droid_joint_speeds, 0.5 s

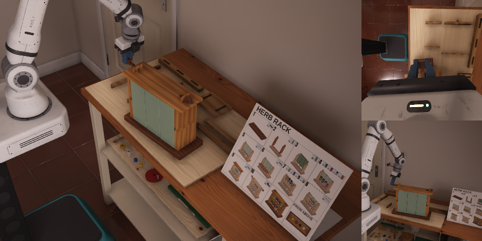R joints 13 18 121 20 49 -123, 475 -34 272, -3 27 -96, 99 11 0, 17. Torso joints 598. Base. Camera -328 -1443 1310, 46 61 -65, 80 -61 0

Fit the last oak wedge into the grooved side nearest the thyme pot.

[0.12, 0.05, -0.06, 0.00, 0.05, -0.15, 1.00, 0.000, 0.000, 0.000, 0.000]
